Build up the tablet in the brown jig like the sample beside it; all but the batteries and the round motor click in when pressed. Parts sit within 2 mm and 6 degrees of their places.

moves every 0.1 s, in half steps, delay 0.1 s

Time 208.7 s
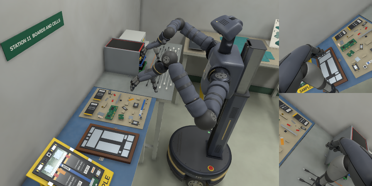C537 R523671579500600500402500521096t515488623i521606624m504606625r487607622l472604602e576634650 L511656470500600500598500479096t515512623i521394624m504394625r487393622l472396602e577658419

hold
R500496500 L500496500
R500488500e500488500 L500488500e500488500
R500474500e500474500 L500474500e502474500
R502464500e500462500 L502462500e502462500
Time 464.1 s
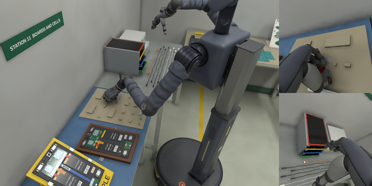C537 R535629603500600500432500574096t515488623i521606624m504606625r487607622l472604602e618592630 L455736539494599513594502533004t518468606i518441608m507456570r490460562l479461556e519688468

Lm500500497r500499498l500499498
hold
L500494500
L500486500
L498478500
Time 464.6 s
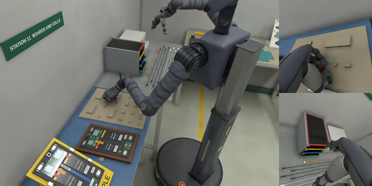C537 R535629603500600500432500574096t515488623i521606624m504606625r487607622l472604602e618592630 L455735539494599513594502533004t518468606i518441608m507456566r490459560l479460554e519688468

L499470496500498500500r499499499l500500499
L501460475500492500500
L500454453500482500500
L497470425500472500500
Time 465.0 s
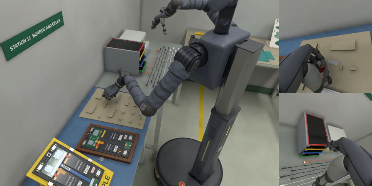C537 R535629603500600500432500574096t515488623i521606624m504606625r487607622l472604602e618592630 L455728536493599513593502537004t518468606i518441608m507456566r490458559l479460553e518687467

L497490404500466498500
L497500396500462498500e515494449
L497500396498462500500
L497500398498462500500
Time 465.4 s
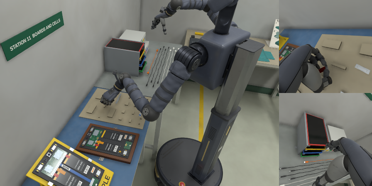C537 R535629603500600500432500573096t515488623i521606624m504606625r487607622l472604602e618592630 L454725515491599511580501560004t518468606i518441608m507456566r490458559l478460553e521686457

L499500398500462500500
L497500398500462500500
L497500396498462500500
L497500396498462498500e516492463
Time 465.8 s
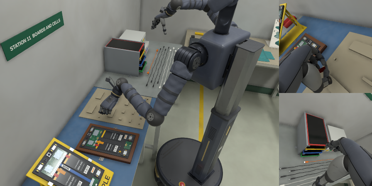C537 R535629603500600500432500574096t515488623i521606624m504606625r487607622l472604602e618592630 L453725493488599508560501580004t518468606i518441608m507456566r490458559l478460553e526685448

L497500396500462498500e515490466
L497500398500462500500e518492471
L498504402498464500500e517494478
L498516420498470500500
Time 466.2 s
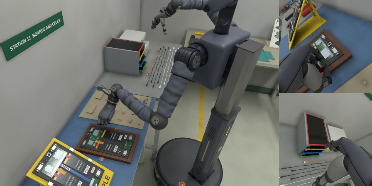C537 R534629603500600500432500574096t515488623i521606624m504606625r487607622l472604602e618592630 L453725470487599504536501593004t518468606i518441608m507456566r490458559l478460553e530684441

L497528443500478500500
L499522469
hold
L500500500498500500500
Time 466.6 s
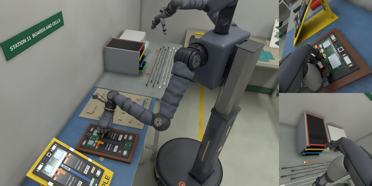C537 R534629603500600500432500574096t515488623i521606624m504606625r487607622l472604602e618592630 L452729459486599503523501597004t518468606i518441608m507456566r490458559l478460553e533684439

hold
hold
L498504502
L497510503
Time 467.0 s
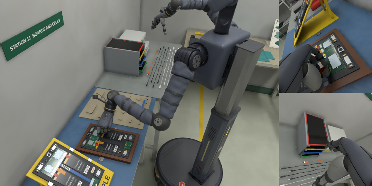C537 R535629603500600500432500574096t515488623i521606624m504606625r487607622l472604602e618592630 L452729460486599502523501597004t518468606i518441608m507456566r490458559l478460553e532684439

L498512502
L500510500
hold
hold
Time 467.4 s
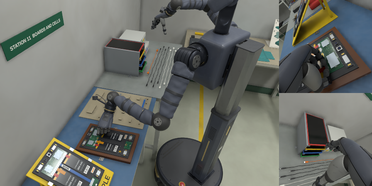C537 R535629603500600500432500574096t515488623i521606624m504606625r487607622l472604602e618592630 L452732460486599502523501597004t518467606i518441608m507456566r490458559l478460553e532684440

L500500500
hold
Lt499499499i500503499
Lt500499500i500501500
Lt500501500i500499500
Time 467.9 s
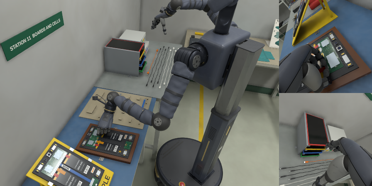C537 R535629603500600500432500573096t515488623i521606624m504606625r487607622l472604602e618592630 L452732460486599502523501597004t518467606i518441608m507456566r490458559l478460553e532684440

Lt500503500i500498500
Lt500504500i500496500
Li499494500m500500503r500500502l500500502
Lm500500505r500500503l500500503
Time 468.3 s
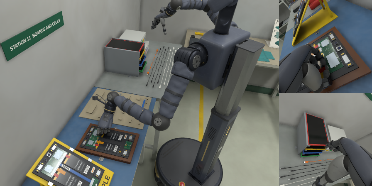C537 R535629603500600500432500574096t515488623i521606624m504606625r487607622l472604602e618592630 L452732460486599502523501597007t518470606i518439608m507456566r490458559l478460553e532684440

Lm500500506r500499503l500500503
Lr500500502l500500503
Lm500500503r500500502
Lr500500502
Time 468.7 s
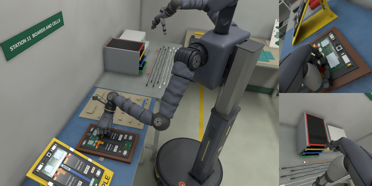C537 R535629603500600500432500574096t515488623i521606624m504606625r487607622l472604602e618592630 L452732460486599502523501597011t518471606i517434608m507456573r490458563l478460557e532684440

Lr500500502l501500501
Lr500501501
Lt500502500i500499499r500501501l501501501
L500494500
L500490500500502500500i500499500r500501501
L500492500500512500500
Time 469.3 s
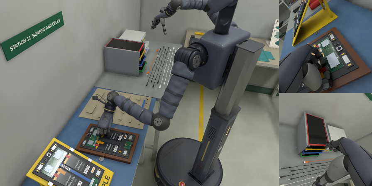C537 R535629603500600500432500574096t515488623i521606624m504606625r487607622l472604602e618592630 L452731460486599502523501597013t518473606i517433607m507456574r490459565l479461559e532684440

L500496500500520500500
L498498500500524500500
L498500500500524500500
L498500500500514500500
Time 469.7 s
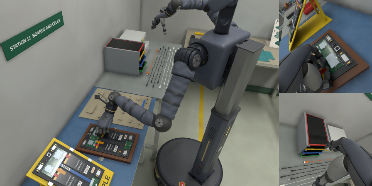C537 R535629603500600500432500574096t515488623i521606624m504606625r487607622l472604602e618592630 L451730460487599504537501593014t518473606i517433608m507456574r490460566l479461559e534682436

L500500500
hold
hold
L500506500e497496497
L500510500
